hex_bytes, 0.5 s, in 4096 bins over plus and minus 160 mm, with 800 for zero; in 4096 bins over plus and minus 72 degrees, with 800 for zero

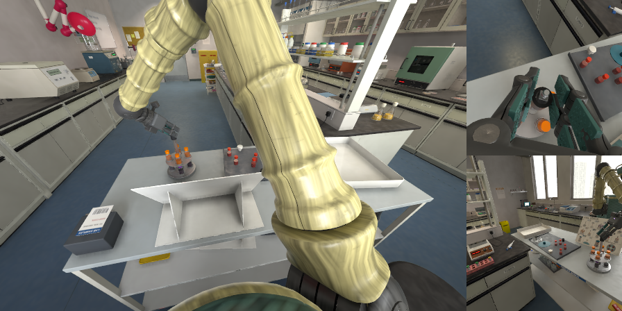R -298 350 689, 31 72 61, 89 0 -46, 26. Base. Head -37 36. Camera 607, 0 59 81, 100 0 0

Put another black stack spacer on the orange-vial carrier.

538808AE7800800800DA5800800800800800
